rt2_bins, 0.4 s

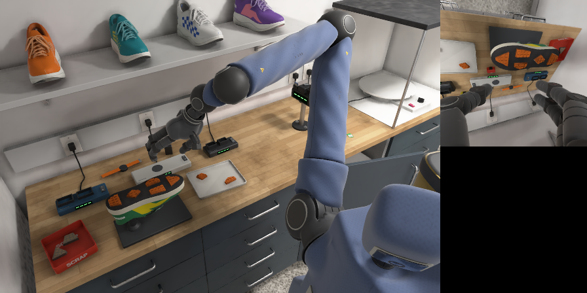R 447 -530 1068, 45 -34 -83, 87 37 32, 85, tips 0 -54 176, 15 53 178, -15 53 179. Base. Camera 415 306 1680, -13 -79 -59, -98 19 -4

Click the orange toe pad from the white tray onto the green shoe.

1 128 128 128 128 128 128 112 128 128 128 128 128 128 128 128 128 128 128 128
